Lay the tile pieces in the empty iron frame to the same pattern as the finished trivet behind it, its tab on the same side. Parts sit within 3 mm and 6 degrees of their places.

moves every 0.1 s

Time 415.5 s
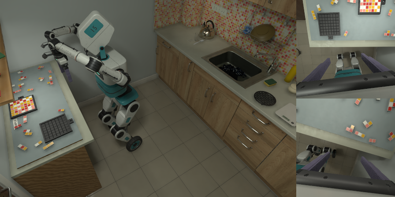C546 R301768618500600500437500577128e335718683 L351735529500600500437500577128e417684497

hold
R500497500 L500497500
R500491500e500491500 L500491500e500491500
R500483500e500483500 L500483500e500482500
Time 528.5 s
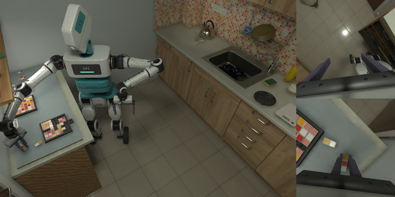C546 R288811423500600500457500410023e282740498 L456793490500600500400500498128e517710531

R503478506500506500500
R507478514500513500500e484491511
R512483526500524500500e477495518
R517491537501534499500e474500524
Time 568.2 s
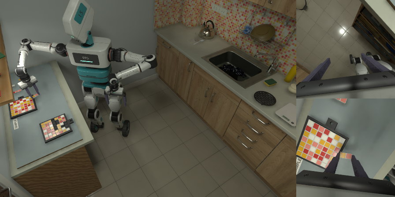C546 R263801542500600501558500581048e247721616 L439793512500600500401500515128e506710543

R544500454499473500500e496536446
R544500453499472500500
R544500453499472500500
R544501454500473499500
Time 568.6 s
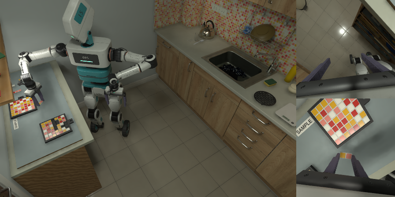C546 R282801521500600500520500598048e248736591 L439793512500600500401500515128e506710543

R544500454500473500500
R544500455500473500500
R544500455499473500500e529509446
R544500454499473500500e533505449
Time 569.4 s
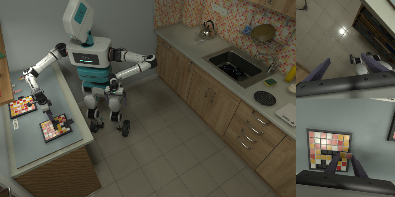C546 R315802486500600501451499587048e273744547 L439793512500600500401500515128e506710542

R510508490499494500500
R504506496
R500504499
R500502500
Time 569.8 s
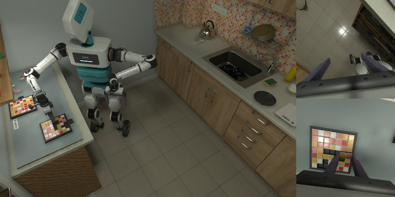C546 R318805484500600500446500584048e276745545 L439793512500600500401500515128e506710543

hold
hold
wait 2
R500503500500499500500
R500506500
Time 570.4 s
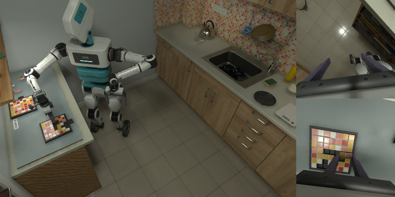C546 R318806484500600500446500584048e276746546 L439793512500600500401500515128e506710543

R500508500
R500508500
R500507500
R500505500500500500510
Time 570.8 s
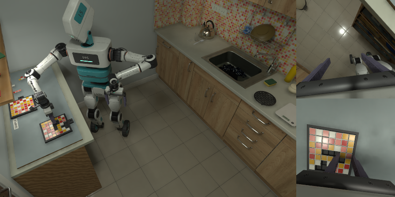C546 R318809484500600500446500584048e276747546 L439793512500600500401500515128e506710543

R501503500500500500509
hold
hold
hold
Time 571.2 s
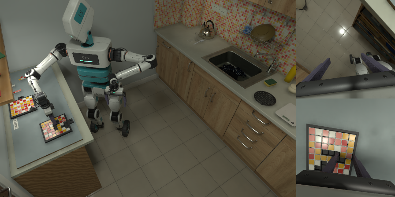C546 R318810484500600500446500584057e277747546 L439793512500600500401500515128e506710543

hold
hold
hold
R499496500
R498491501
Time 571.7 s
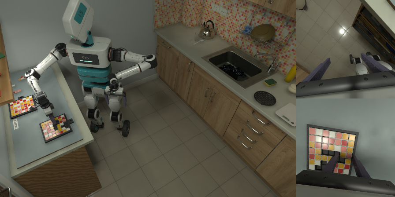C546 R318808484500600500446500584057e276747546 L439793512500600500401500515128e506710543

R493487503
R485486507500499500481
R471490514
R457495520
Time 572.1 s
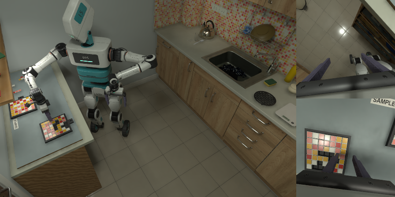C546 R308804488500600500445500583057e271745550 L439793512500600500401500515128e506710543

R447498525
R443499527e467491540
R443500529500499500500e469488543
R443500530
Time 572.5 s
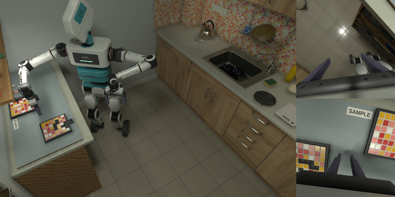C546 R287803499500600499444501583038e257742568 L439793512500600500401500515128e506710543

R443500531501499500500
R444500532
R445500533
R446500534
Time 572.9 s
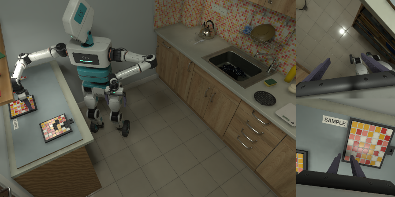C546 R259803515500600500444500583038e248737587 L439793512500600500401500515128e506710543

R447500536500499501500
R448500537
R449500538500499500500
R450500539
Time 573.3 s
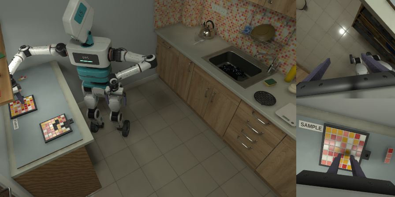C546 R237803531500600499442501582038e246729604 L439793512500600500401500515128e506710543

R451500541
R452500542
R453500544501499501500
R454500545
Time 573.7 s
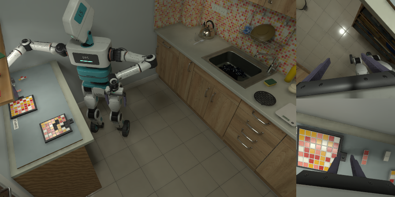C546 R216803550500600500441500581038e247721616 L439793512500600500401500515128e506710543

R455500546500499500500e504491519
R455500547
R456500547
R457501547501499501500
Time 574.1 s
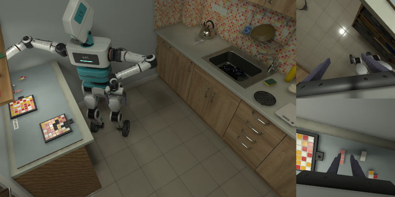C546 R199803569501600499441501581038e248718622 L439793513500600500401500515128e506710543

R462502542
R470503535
R481506522
R490508511
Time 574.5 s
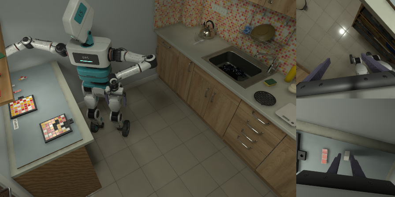C546 R186805584500600500440501580038e248719622 L439793513500600500401500515128e506710543

R496507504
R498504501
hold
hold
hold
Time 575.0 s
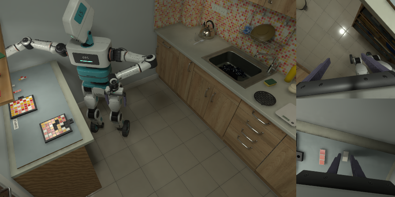C546 R185807585500600500440500580038e248720621 L439793512500600500401500515128e506710543

R502503501
R503506503
R502508503
R501509501
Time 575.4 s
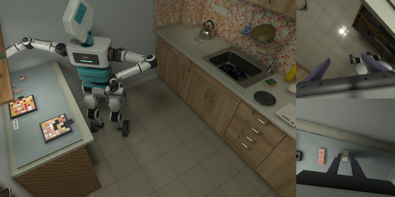C546 R186808586500600500440500580038e248719621 L439793512500600500401500515128e506710543

R501509500
R500508500
hold
hold
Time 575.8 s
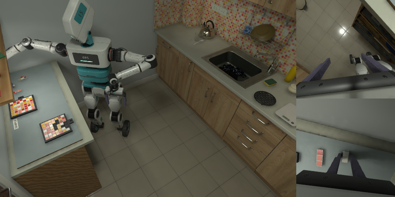C546 R186812586500600500440500580038e248720620 L439793512500600500401500515128e506710543

hold
R500500500500499500476
hold
hold
hold
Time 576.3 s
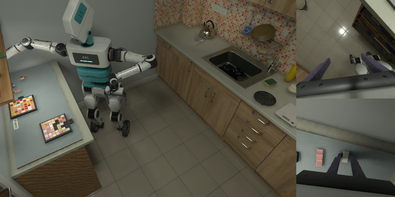C546 R186812586500600500440500580038e248720620 L439793512500600500401500515128e506710543

hold
hold
hold
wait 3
R500493499
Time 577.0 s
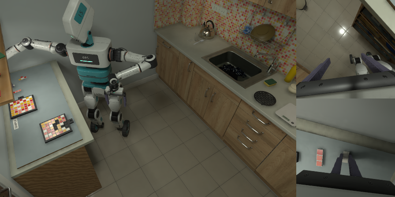C546 R186812586500600500440500580023e248720620 L439793512500600500401500515128e506710543

R502484499
R507478496500498500500
R514477490500496500500
R527483479500492500500
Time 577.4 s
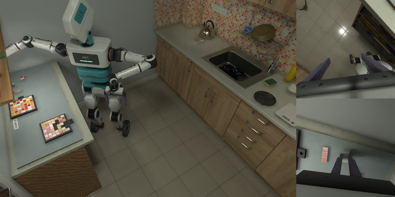C546 R189804583499600500437499578023e249717624 L439793513500600500401500515128e506710543

R540491470500488499500
R548496465500485499500
R552499462500484499500
R554500461499484499500
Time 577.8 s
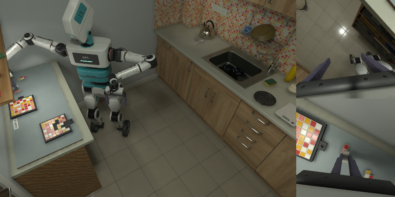C546 R208801569499600500422499563023e251713627 L439793512500600500401500515128e506710543

R555501461499484499500
R554501460500484499500
R554500460500483499500
R553500461500483499500
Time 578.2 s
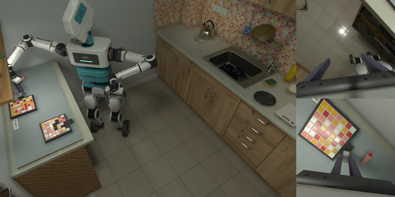C546 R232801551500600500409500542023e249717622 L439793512500600500401500515128e506710543

R553500461500484500500
R554500461500484500500
R554500461500484499500
R553500460500484499500
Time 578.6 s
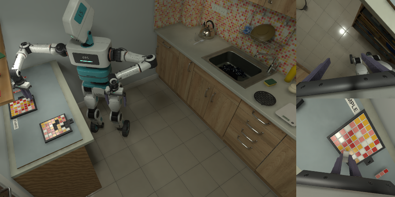C546 R252801536499600500402499521023e246727608 L439793512500600500401500515128e506710543

R553500460499484500500e503524452
R553500461499483500500
R553500461499483500500
R553501461500484499500
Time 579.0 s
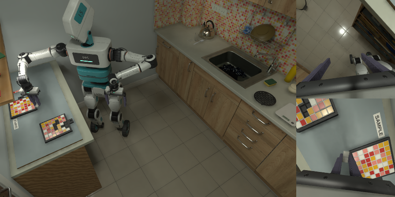C546 R275801519499600500400499496023e249738586 L439793512500600500401500515128e506710543

R553500461500484499500
R554500461500484500500
R554500461499484500500
R554500461499484500500e536503450
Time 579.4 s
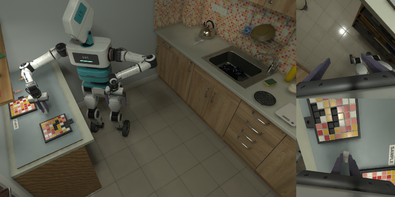C546 R302801499500600500405500469023e261745561 L439793512500600500401500515128e506710543

R552500461499484500500
R547501465499485500500
R540503471499488499500
R526506481499492499500
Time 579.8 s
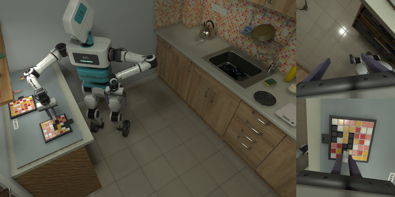C546 R322802484500600500414500449023e278744544 L439793512500600500401500515128e506710543

R513508490499496500500
R505507496
R501505499
R500503500
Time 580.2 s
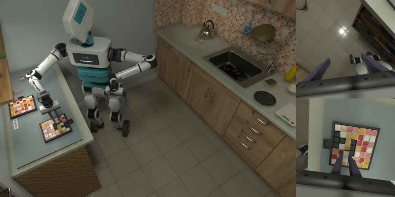C546 R326805481499600500416499446023e282745541 L439793512500600500401500515128e506710543

hold
hold
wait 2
R499502500500499500500
R498504500
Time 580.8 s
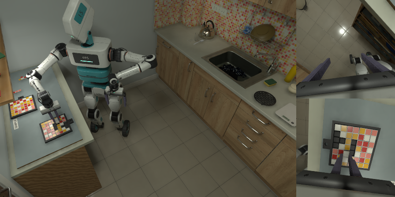C546 R326805481500600500416499446023e281746542 L439793512500600500401500515128e506710543

R499506500
R500506500
R500505500
R500504500500500500510
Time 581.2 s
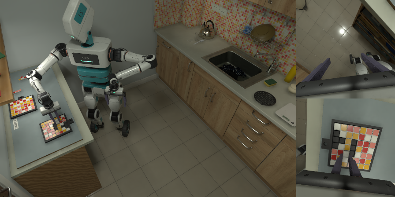C546 R325808481500600500416499446023e281747542 L439793512500600500401500515128e506710543

R500502500500500500509
hold
R500500500
hold
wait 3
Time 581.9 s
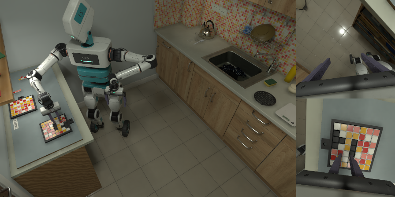C546 R325808481500600500416499445032e282747542 L439793512500600500401500515128e506710543

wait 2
R500496500
R499492501
R493489505500502500500
R484489511500506500506
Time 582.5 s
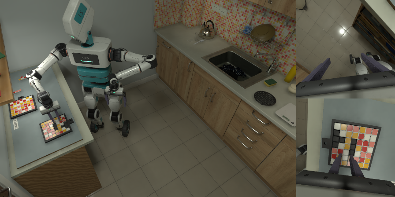C546 R324805482499600500415499447032e280746543 L439793512500600500401500515128e506710543

R471492520500510499500
R459496529501515499500
R450499535501518500500e460496540
R447500538500519500500
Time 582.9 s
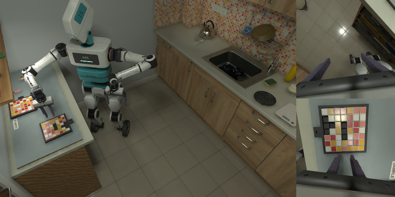C546 R308803494500600499406500465038e266745556 L439793512500600500401500515128e506710543

R445500539501519500500
R445500539501520500500
R445500538501520500500
R446500538501519500500
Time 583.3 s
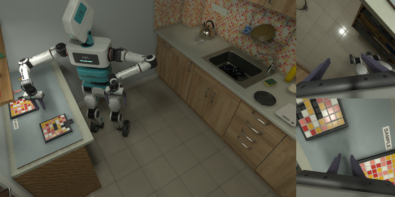C546 R284803511500600500400500495038e252741579 L439793512500600500401500515128e506710543

R445500538501519500500
R445500539500520500500
R445499539500520500500
R446500539501519500500
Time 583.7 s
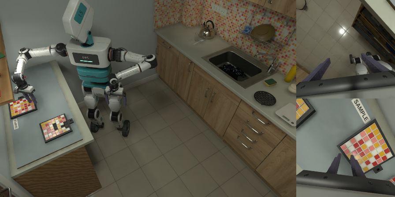C546 R260803528500600499403501525038e246731602 L439793513500600500401500515128e506710543

R445500538501519500500
R445500538500520501500
R445500538500520501500
R445500538500519500500e505484524
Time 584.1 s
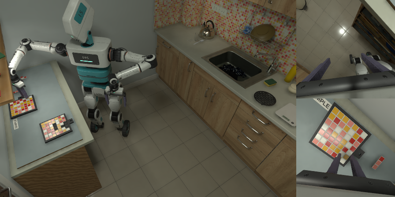C546 R236803545500600500415500552038e247719618 L439793513500600500401500515128e506710543

R445500538500519500500e505489519
R447500538500519500500e504492514
R452502535501518501500
R459503529501515501500
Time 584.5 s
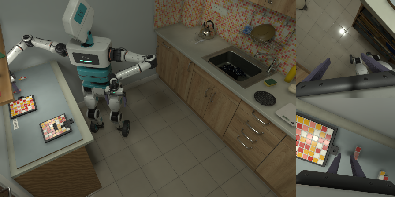C546 R213803561501600499433501574038e249716624 L439793513500600500401500515128e506710543

R473506519501510501500
R485508510500505501500
R494507504
R499504500
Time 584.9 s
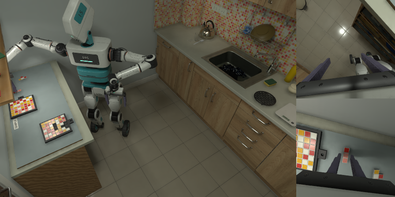C546 R205806567500600500440500580038e249716624 L439793512500600500401500515128e506710543

R501502499
hold
hold
R501506501500501500500
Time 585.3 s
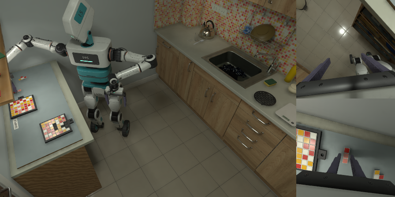C546 R205807567500600500440500580038e249716624 L439793512500600500401500515128e506710543

R502511503
R501513502
R500510501
R500506500
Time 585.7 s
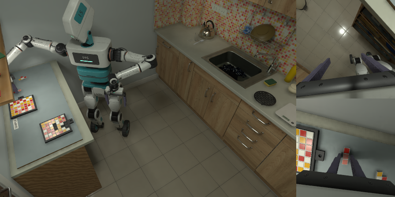C546 R205811568500600500441500581038e249717623 L439793512500600500401500515128e506710543

R500502500
hold
R500500500500500500476
hold
hold
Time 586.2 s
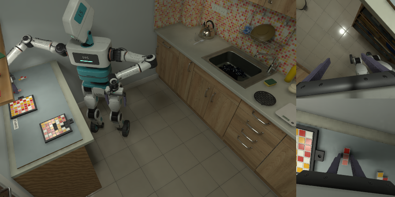C546 R206812568500600500441500581035e249717623 L439793512500600500401500515128e506710543

hold
hold
hold
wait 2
R500493500
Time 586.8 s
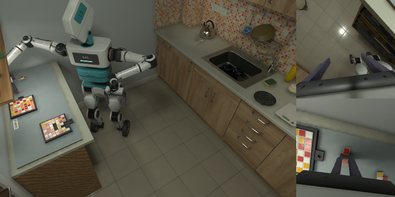C546 R206812568500600500441500581023e249717623 L439793512500600500401500515128e506710543

R501485499
R505478496500498500500
R513477489500495500500
R525483480500491500500
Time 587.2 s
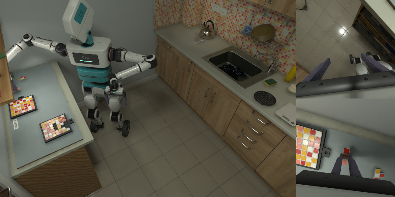C546 R209803564499600500437500578023e249715625 L439793512500600500401500515128e506710543

R536490471500487499500
R545496464500484499500
R549499460500483500500
R551500459500482500500
